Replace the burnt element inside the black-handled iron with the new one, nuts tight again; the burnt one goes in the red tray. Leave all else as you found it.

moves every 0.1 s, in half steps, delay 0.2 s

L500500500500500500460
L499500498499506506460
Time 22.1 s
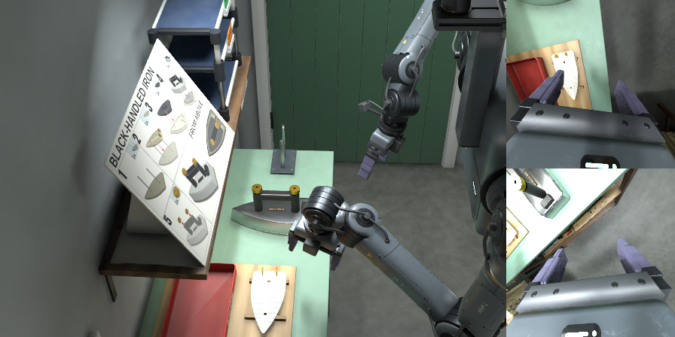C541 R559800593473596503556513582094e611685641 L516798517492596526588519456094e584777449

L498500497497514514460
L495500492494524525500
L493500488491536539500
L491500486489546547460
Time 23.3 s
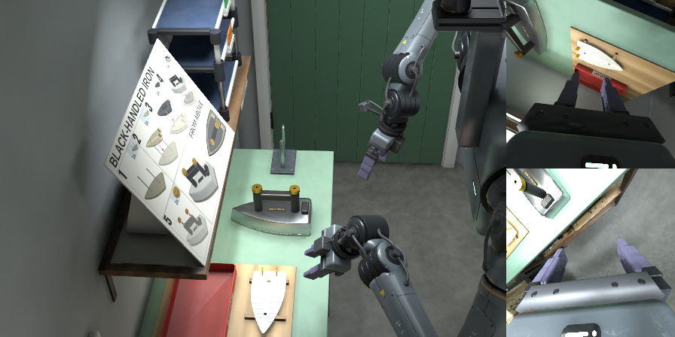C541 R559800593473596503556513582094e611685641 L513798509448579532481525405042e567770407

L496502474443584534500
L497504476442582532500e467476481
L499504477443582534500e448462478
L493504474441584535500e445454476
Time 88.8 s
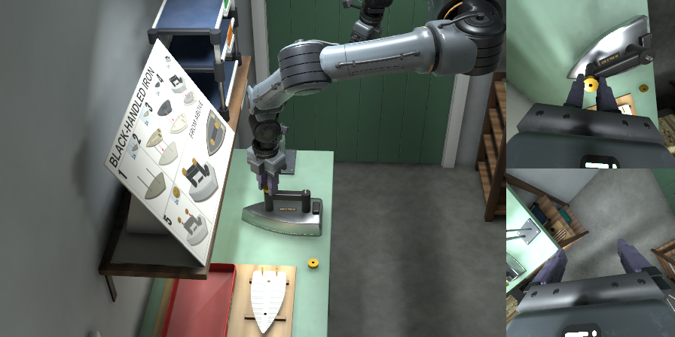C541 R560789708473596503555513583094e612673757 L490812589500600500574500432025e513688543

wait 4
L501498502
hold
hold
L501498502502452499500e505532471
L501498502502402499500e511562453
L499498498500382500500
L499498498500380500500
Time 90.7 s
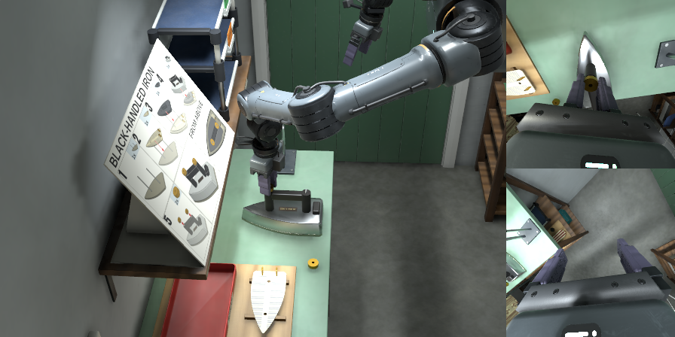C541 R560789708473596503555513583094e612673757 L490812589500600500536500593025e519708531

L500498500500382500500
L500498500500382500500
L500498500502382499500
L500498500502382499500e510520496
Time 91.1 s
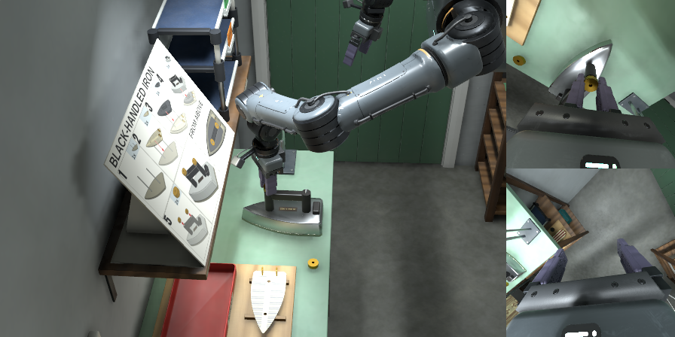C541 R560789708473596503555513583094e612673757 L490812589500600500450500587025e521713530

L500498500500380500500e503506498
L500498500500380500500e502504499
L500498500500382500500e502502499
L500498500500382500500e499496498
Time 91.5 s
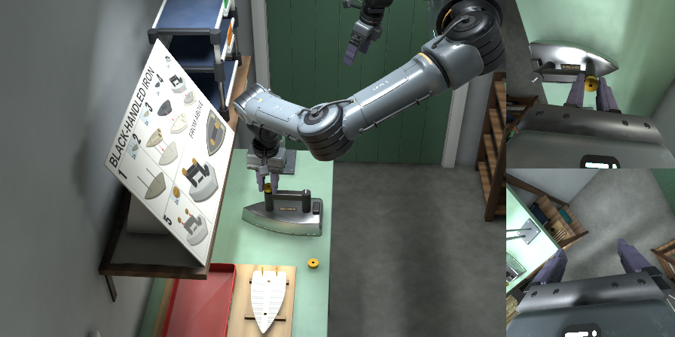C541 R560789708473596503555513583094e612673757 L491812589500600500401500514025e523718529

L498498501500382500500e499494498
L498498501500382500500e500498500
L498498501500382500500e502502499
L500498500500390500511e501500497
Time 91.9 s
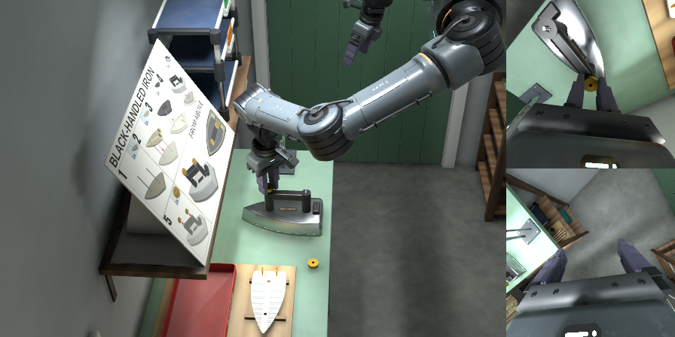C541 R560789708473596503555513583094e612673757 L491812589500600500427500432025e523718529

L500498500500430500500
hold
hold
L499500498500500500500
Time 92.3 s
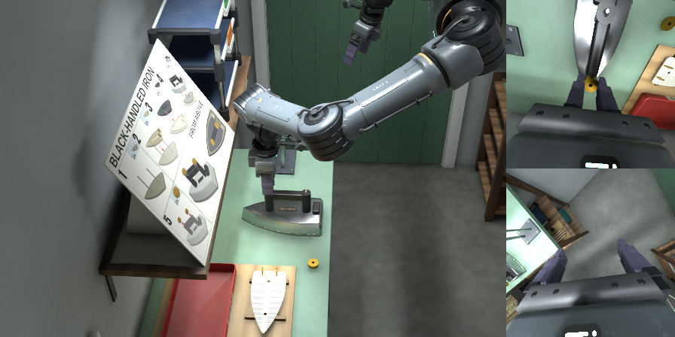C541 R560789708473596503555513583094e612673757 L491812589500600500492500400025e523718529

hold
L500500500
hold
hold
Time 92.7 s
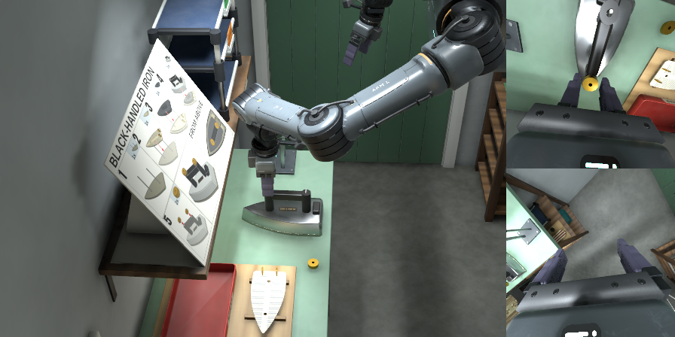C541 R560789708473596503555513583094e612673757 L490812589500600500494500400036e523718529

L500500500500550500500
L500500500500600500500
L500500500500618500500e488470500
L500500500500618500500
L500500500500618500500
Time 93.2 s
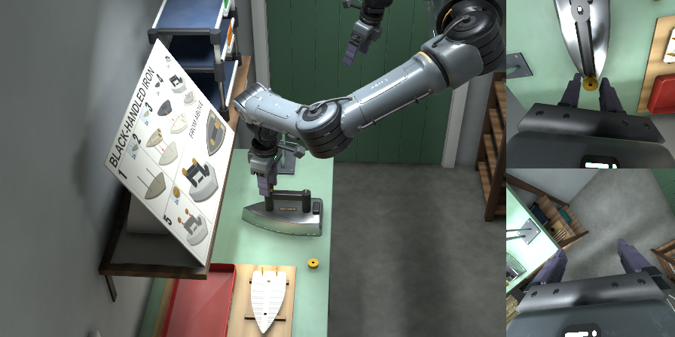C541 R560789708473596503555513583094e612673757 L490812589500600500448500414036e522716530

L501500502500618500500e489470505
L500500500500618500500
L498498501500618500500
L500500500500618500500e487468513
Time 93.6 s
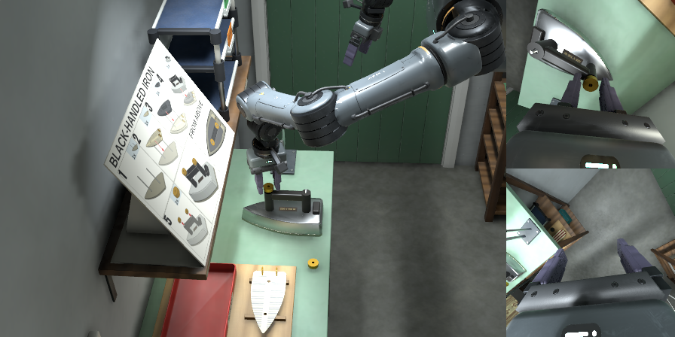C541 R560789708473596503555513583094e612673757 L490812589500600500401500487036e520710531

L500500500500618500500
L500500500500618500500
L502500499500618500500
L500500500500618500500e490464518
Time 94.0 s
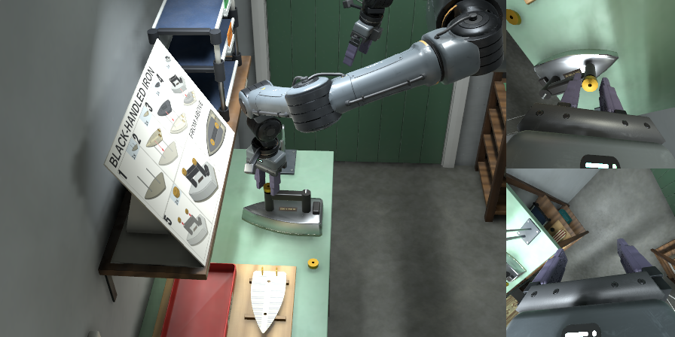C541 R560789708473596503555513583094e612673757 L490812589500600500428500569036e517703533

L500498500500618500500
L500498500500618500500
L502500499500618500500
L500500500500618500500
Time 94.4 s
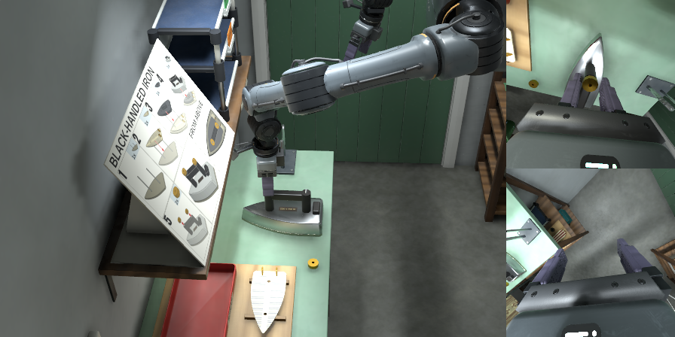C541 R560789708473596503555513583094e612673757 L490812589500600500509500600036e515696537

L498500501500618500500e498484511
L500500500500618500500e499492506
L502500499500618500500e500498500
L500500500500618500500e501502497
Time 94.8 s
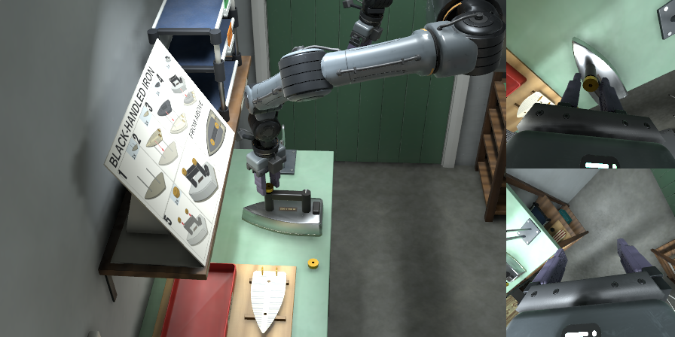C541 R560789708473596503555513583094e612673757 L490812589500600500584500555036e514690541

L500500500500618500500e501506494
L500500500500618500500e499498503
L500500500500610500464
L500500500500570500500
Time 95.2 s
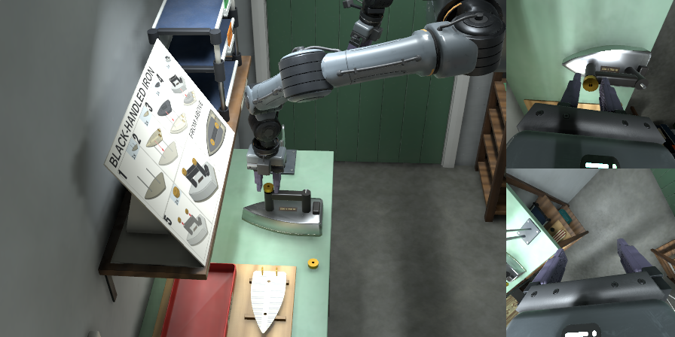C541 R560789708473596503555513583094e612673757 L491812589500600500595500469036e514690541

hold
L500500500
L500500500500500500500
hold
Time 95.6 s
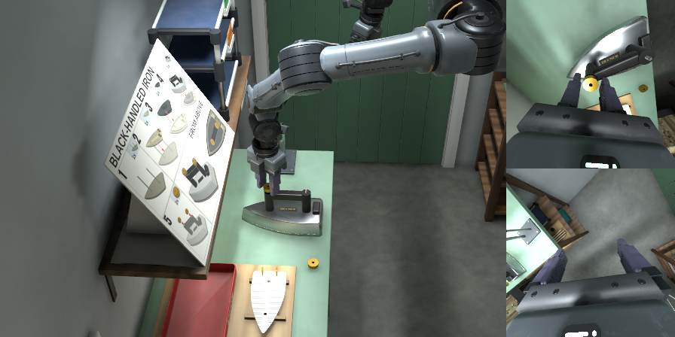C541 R560789708473596503555513583094e612673757 L490812589500600500574500433033e513688543

hold
hold
L500500500500450500500e507534470
L500500500500400500500e512562452
L500500500500382500500
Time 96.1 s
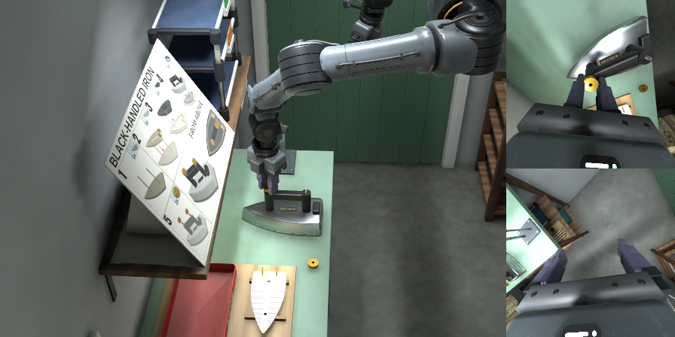C541 R560789708473596503555513583094e612673757 L490812589500600500577500436025e513688543

L500500500500380500500
L498500501500382500500
L498500501500382500500
L498500501501382502500
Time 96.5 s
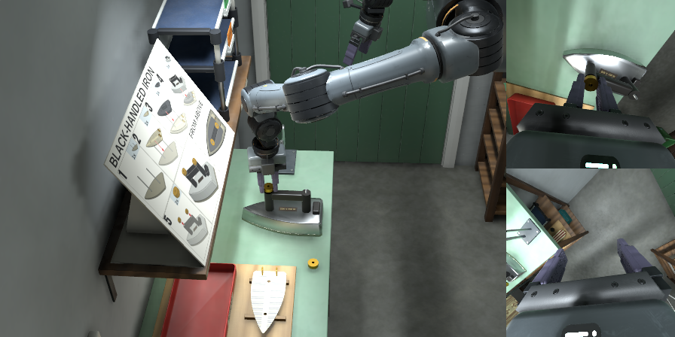C541 R560789708473596503555513583094e612673757 L490812589500600500598500519025e516699535

L498500501501382502500
L498500501500382500500e511524488
L498500501500382500500
L498500501500380500500e508522495
